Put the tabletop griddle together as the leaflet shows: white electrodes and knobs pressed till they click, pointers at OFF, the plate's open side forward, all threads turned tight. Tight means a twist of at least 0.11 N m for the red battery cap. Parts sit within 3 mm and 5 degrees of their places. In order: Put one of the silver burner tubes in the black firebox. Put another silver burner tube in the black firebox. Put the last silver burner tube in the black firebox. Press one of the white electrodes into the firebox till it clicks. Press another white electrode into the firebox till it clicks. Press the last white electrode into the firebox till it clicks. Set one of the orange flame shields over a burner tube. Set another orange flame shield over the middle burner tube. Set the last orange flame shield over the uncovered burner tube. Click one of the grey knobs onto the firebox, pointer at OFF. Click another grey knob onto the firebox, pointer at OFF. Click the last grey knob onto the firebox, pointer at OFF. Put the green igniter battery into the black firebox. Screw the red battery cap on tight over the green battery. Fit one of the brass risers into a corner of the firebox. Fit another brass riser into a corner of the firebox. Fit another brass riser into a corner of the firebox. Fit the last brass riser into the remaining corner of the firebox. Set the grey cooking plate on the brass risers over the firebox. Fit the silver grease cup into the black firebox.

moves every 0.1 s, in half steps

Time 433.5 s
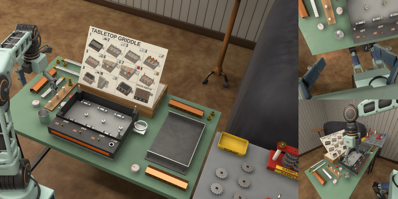C545 R401745504500600500593500463138e398664418

hold
R500496500
R500484500e500484500
R500468500e500466500
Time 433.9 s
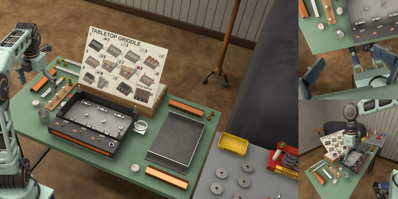C545 R401742504500600500593500463138e398663418

R500456500e500456500
R500448500e500456500
R500448500e500456500
R500454500e500458500
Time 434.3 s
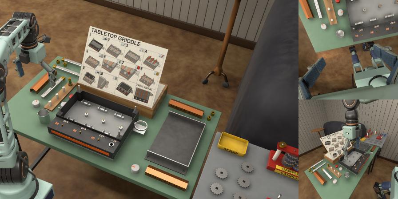C545 R401731504500600500593500463138e398653418

R500460500e500458500
R500460500e500458500
R500458500e500458500
R500458500e500458500
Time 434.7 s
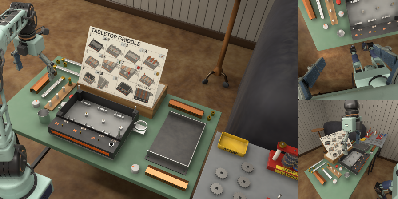C545 R401722504500600500593500463138e398644418

R500462500e500458500
R500470500e500458503
R500482500e500470503
hold
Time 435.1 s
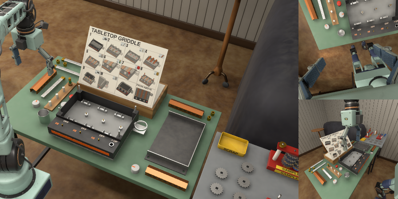C545 R401717504500600500593500463138e398636418

hold
hold
hold
hold
B504502500
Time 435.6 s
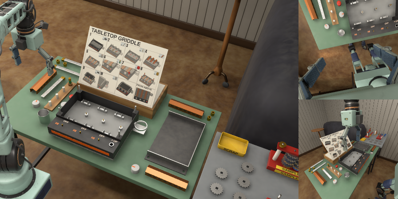C545 R401717504500600500593500463138e398636418

B513507500
B525513500
B537518500
B546523500
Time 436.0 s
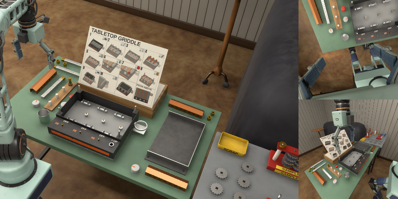C545 R399717517500600500593500463138e397636428

B553527500
B555528500
B554527500
B549524500
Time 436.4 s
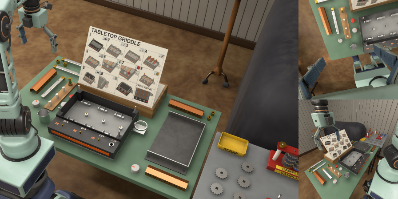C545 R397717544500600499593500463138e395636455

B542521500
B532516500
B519510500
hold
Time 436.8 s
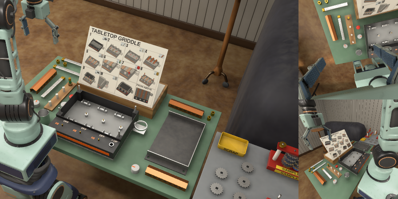C545 R395717558500600499593500463138e393636471

hold
hold
hold
hold
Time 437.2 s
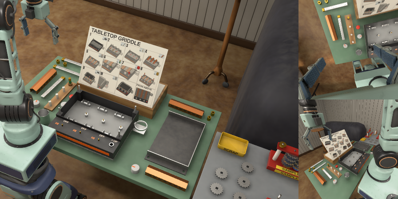C545 R395717557500600499593500463138e393636471

hold
R500500500
R500508503
R500518503
R498532507
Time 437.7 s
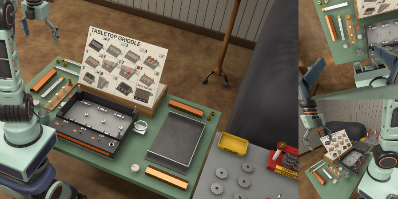C545 R395718557500600499593500463138e393636471

R498546513500500500460
R499564517500502500460
R498576520500502500460
R498578520500502500460
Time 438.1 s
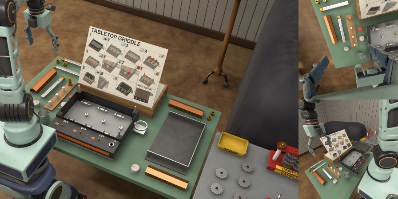C545 R395732561500600499593500462115e393637478

R497578521500502500460
R497580521502502499460
R498580523503500500460
R498580520501500502472
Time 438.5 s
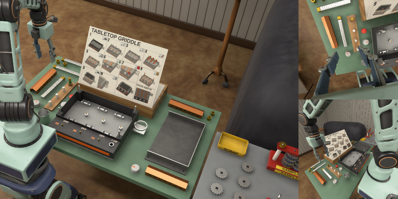C545 R394749565500600499592500462057e392640488

R500580521
R498580523502502499500
R497580521
R497580521
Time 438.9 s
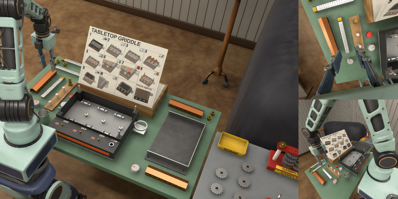C545 R394767570500600499592499461043e391645500

R497578521501502502500
R497578521
R498576520
R499566517502502499500
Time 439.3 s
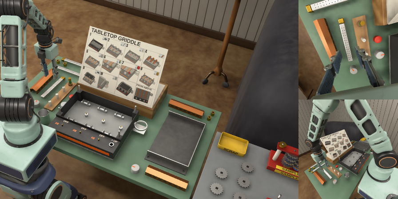C545 R394784575500600499592500460043e391653513

R498554513
R496536508
R500522506
R500510503
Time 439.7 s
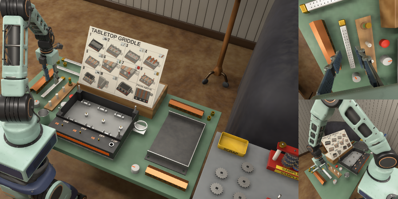C545 R393793577500600499591499459043e391658519

hold
hold
hold
hold
R500504500
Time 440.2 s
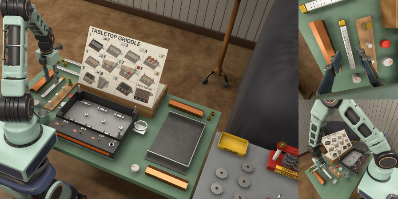C545 R393793577500600500591500459043e391658519

R500508500500502500500
R501516502
R501524502500504500500
R501534502498504501500
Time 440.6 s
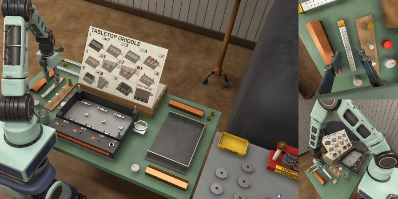C545 R393797577500600499590499457043e390660521

R501538502500504500500
R501534502
R499528498501502502473
R500520500
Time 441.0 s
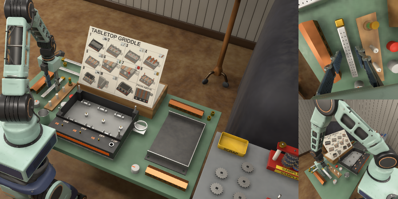C545 R393804577500600499589500455041e391664525

R500512500500500500500
hold
hold
hold
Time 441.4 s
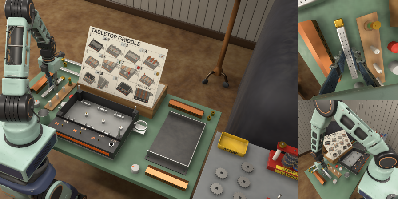C545 R393805577500600499590500456021e391665526

R500488500
R500474500500500500494
R500450500
R502428499500502500500
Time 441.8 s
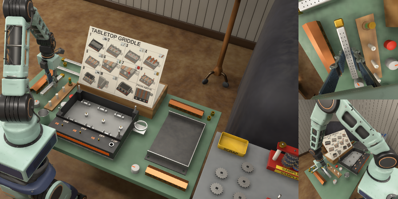C545 R393798577500600499590500455021e391662523

R506414498500510500500
R509410492500520500500
R515408487499536498500
R521408482499550498500
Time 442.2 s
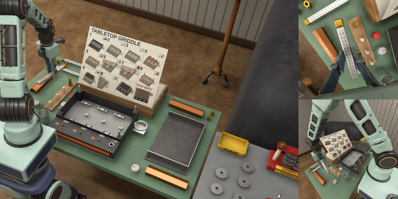C545 R396778575500600500578500438021e390652511

R526422475498564501500
R532440470498574501500
R534464469499578498500
R535482467499578498500
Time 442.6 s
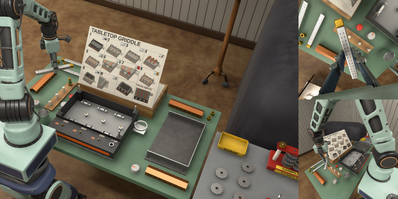C545 R402767569500600499534500406021e390645501

R537494466499580498500
R540498464500580500500
R540500464500578500500
R541498462499580498500
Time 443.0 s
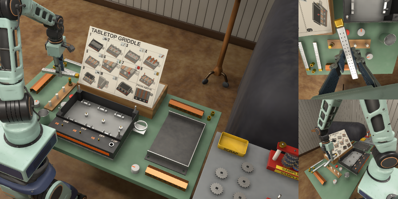C545 R411766561499600500475499403021e390643496

R545498460499578498500
R545500457500578497500
R546500456502578499500
R549498453500580500500
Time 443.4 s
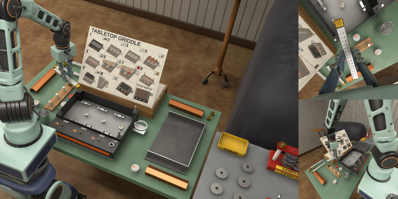C545 R421766551500600500425500434021e391641491

R554498449500578500500
R558500445499576498500
R562498443499576498500
R566500439499574498500
